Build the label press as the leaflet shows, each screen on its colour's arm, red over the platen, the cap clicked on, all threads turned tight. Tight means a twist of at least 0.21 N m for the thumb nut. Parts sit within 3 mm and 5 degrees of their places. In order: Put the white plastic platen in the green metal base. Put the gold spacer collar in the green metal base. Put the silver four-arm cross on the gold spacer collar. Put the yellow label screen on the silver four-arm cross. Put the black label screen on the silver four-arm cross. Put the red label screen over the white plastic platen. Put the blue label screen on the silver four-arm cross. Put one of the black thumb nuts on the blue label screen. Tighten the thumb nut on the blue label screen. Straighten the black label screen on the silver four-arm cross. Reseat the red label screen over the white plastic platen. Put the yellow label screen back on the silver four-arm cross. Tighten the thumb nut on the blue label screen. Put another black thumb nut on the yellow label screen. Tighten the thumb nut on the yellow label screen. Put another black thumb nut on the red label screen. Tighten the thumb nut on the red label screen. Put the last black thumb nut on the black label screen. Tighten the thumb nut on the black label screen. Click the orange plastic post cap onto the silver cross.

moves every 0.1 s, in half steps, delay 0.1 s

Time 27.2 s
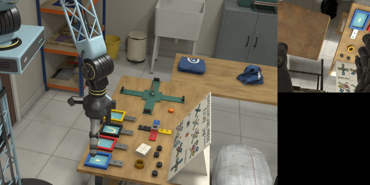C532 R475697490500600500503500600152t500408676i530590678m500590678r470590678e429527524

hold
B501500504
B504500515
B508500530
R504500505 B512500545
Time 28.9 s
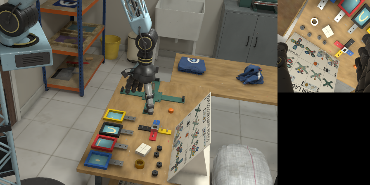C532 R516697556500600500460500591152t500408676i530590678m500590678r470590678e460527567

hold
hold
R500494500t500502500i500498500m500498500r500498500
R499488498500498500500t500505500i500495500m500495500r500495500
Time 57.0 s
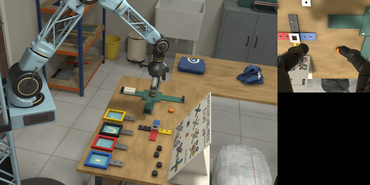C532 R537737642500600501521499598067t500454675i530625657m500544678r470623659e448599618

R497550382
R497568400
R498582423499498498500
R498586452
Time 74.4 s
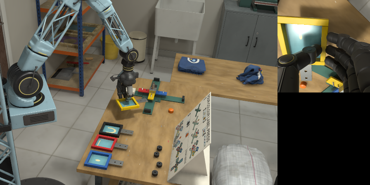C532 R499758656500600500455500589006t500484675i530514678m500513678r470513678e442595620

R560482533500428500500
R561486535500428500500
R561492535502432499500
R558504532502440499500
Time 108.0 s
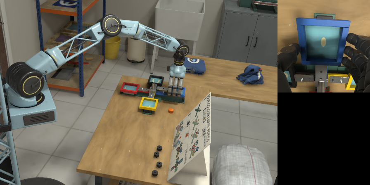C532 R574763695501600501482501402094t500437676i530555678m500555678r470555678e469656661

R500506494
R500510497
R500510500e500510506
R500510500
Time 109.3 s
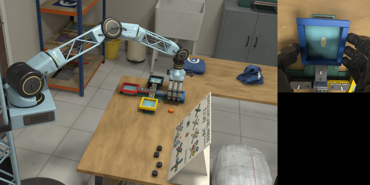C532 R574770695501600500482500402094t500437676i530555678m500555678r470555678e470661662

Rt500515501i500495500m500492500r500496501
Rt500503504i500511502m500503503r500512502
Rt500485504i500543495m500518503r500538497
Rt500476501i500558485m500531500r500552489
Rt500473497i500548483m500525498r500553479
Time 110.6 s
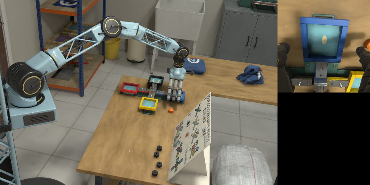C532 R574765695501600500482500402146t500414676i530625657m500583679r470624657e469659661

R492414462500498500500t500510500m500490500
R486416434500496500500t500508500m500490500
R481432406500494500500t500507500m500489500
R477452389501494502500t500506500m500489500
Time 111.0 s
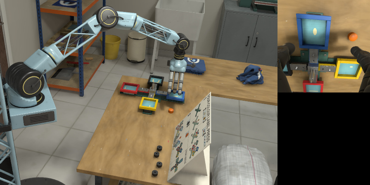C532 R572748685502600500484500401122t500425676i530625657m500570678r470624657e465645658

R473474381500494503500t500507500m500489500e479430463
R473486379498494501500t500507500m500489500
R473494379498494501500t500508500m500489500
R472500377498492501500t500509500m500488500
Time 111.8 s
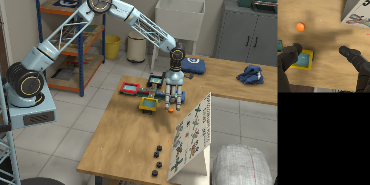C532 R560744634501600502495502400078t500442676i530625657m500543678r470624657e459618639

R473506379498492501500t500509500m500495500
R472506380500492500500t500510500
R472508377500492500500t500511500m500498500
R474510376501492502500t500507500
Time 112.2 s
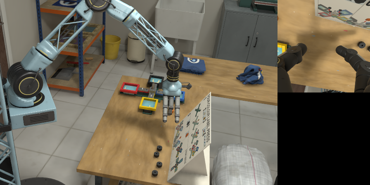C532 R555745609501600502501502400062t500452676i530625657m500537678r470624657e460612626

R473512379500492503500t500508498i500498501m500486497r500498502e511488448
R473512379498492501500t500501500i500500499m500499500r500500499
R472512380500492500500t500504500i500501499
R473514379500492500500m500507501r500501499
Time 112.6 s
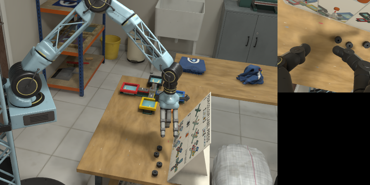C532 R549748583500600503508503400050t500458676i530623658m500531677r470623659e462608614

R473514379500494500500r500503497
R475516380500494500500r500503497
R472520380500494500500r500505496
R472526380501494502500r500503497
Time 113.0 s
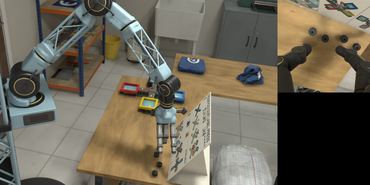C532 R544751558500600503513503401052t500461676i530625657m500537678r470620661e465607600

R474532389500494500500
R477536399498494501500r500504496
R480542417r500503497
R487548438500498500500
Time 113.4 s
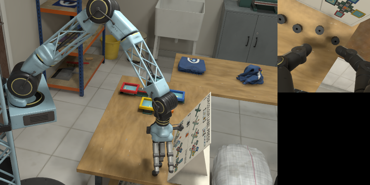C532 R538758535499600504517504402052t500461676i530625657m500537678r470620661e470610586

R491548461
R496540480r500503497
R498526494
Rr500503497
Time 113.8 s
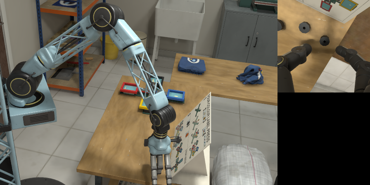C532 R537767528499600504518504402052t500461676i530625657m500537678r470619662e475616578

R500500500r500503497
Rr500503497
Rr500503497
Rr500504496
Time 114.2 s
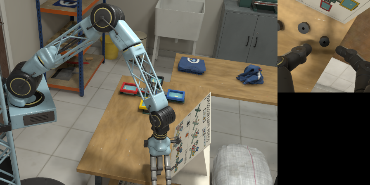C532 R537768528499600504518504402052t500461676i530625657m500537678r470616664e476616578

R500502500500504500500t500502500m500498500r500509492
R501514502500524500500t500506500m500495500
R503528500500542500500t500509500m500492500
R501536502500542500500t500511500m500490500r500506495
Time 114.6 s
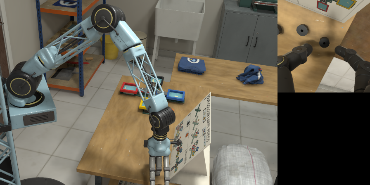C532 R537770528500600504506504400046t500464676i530625657m500534678r470620661e476617579

R501534502500532500500t500511500m500489500
R500526500500518500500t500504499i500499501m500494499r500503497
R500518500t500515495i500494505m500479492r500499501
R500508500t500502500i500499500m500499500r500501499
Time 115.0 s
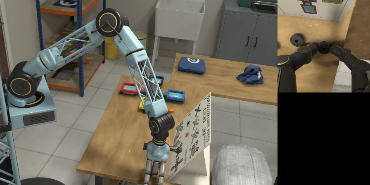C532 R537776528500600504486504401025t500474675i530624657m500523677r470623659e480622580

Rt500503500i500501499m500497500
Rt500514496i500498502m500480493r500500499
Rt500525489i500494505m500463481r500496503
R500502500t500526488i500492506m500462480r500492506
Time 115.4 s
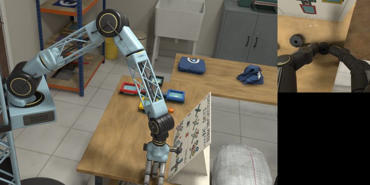C532 R537777528500600504487504401020t500477675i530622659m500520677r470620661e481623580

Rt500524490i500492506m500465483r500493505
Rt500521491i500492506m500468485r500496503
Rt500520492i500492505m500470487r500499500
R500496500t500518493i500492505m500472488r500501499
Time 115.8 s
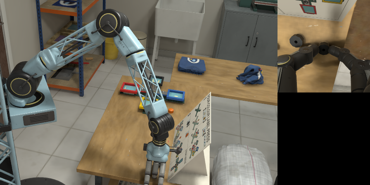C532 R537777528500600504487504401019t500478675i530612667m500520676r470607671e481623580

R498478501i500492505m500473488
R500456506500498500500t500517494i500492505m500473489r500503498e481476521
R503428519499494498500i500492504m500474489
R504416539500488500500t500516494i500493504
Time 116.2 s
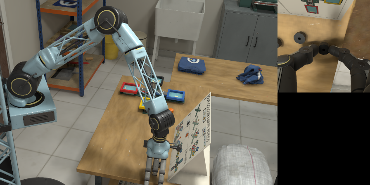C532 R537770529501600504488504401020t500477675i530602673m500520677r470604673e479620582

R507414567500476500500i500494503m500475490
R511424590498466501500t500515494m500476490
R513442609498458501500m500477491
R514458619500454503500t500515495
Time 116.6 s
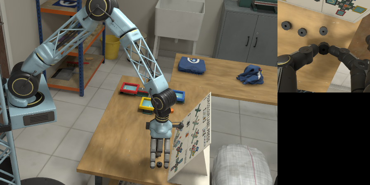C532 R539754544501600503507503400020t500477675i530596676m500520677r470604673e469609591

R513472620501452502500
R512480623501450502500t500514495i500499500m500478491
R512484623501448502500
R515486623501448502500m500479492
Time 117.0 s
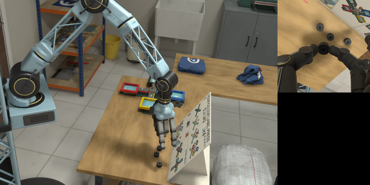C532 R542748570499600503541503409020t500477675i530594676m500520677r470605673e462604600

R514490622501446502500t500513495
R513490620500444500500
R513490620502444499500
R514490619503444500500m500480492
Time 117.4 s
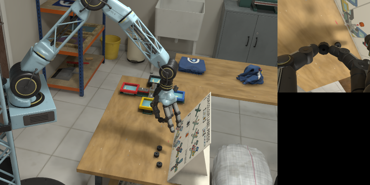C532 R544746595497600502574503433020t500477675i530594676m500520677r470605673e458603607

R514492619501442502500
R514494619500442500500
R513494620500444500500
R513496620502444499500
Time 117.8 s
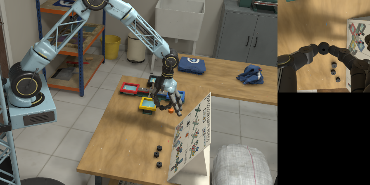C532 R547744620496600501595504469020t500477675i530594676m500520677r470605672e458604614

R513498620503444500500
R513496620500446500500
R514498622500446500500
R514500625502446499500
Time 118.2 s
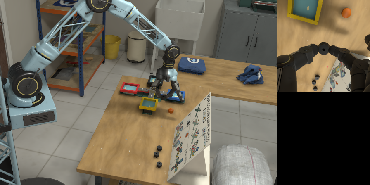C532 R550743646496600499600504509020t500477675i530594676m500520677r470605672e459609621

R514502622502448499500e513536547
R512502623500452500500
R512510626500454500500
R514518625502456499500
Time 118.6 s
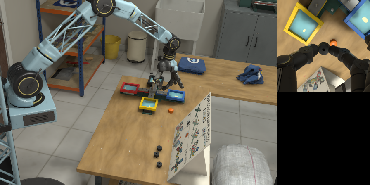C532 R552743672496600498589504545020t500477675i530594676m500520677r470605672e462616631

R513528615503462500500
R510538602500468500500
R507552573502478499500
R505558546502488499500
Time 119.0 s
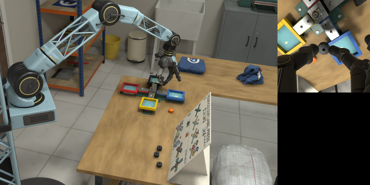C532 R555750695497600497574505567020t500477675i530594676m500520677r470605672e468630641

R504552520
R502540506
R500520500
hold
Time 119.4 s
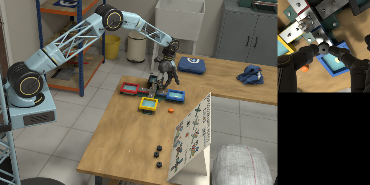C532 R556760699497600497572504569020t500477675i530594676m500520677r470605672e471638646

hold
R503506497
R505512496
R503514497
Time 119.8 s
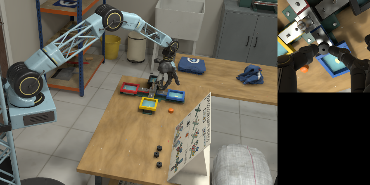C532 R556761699497600497572504569020t500477675i530594676m500520677r470605672e471638645

R500512500
R500508500500496500500
R500508500500486500500
R500506500500454500500
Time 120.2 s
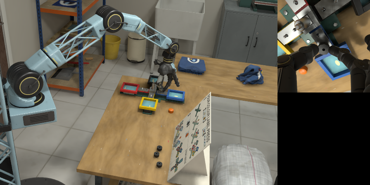C532 R556763699497600497571504571020t500477675i530594676m500520677r470605672e472640646

R500502500500420500500
R500500500500402500500
R502500499500400500500
R500502500500426500500
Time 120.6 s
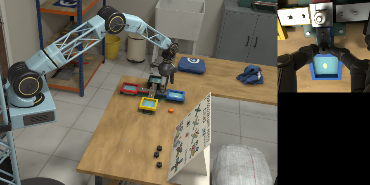C532 R556764699499600496521504598020t500477675i530594676m500520677r470605672e474640642

R500500500500466500500
hold
hold
hold
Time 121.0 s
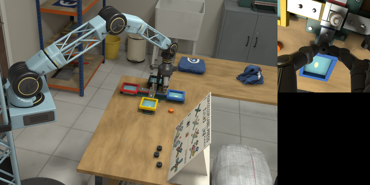C532 R556764699500600496497504600020t500477675i530594676m500520677r470605672e476640640

R500504500
R500508500
R500510500
R502508499500506500500
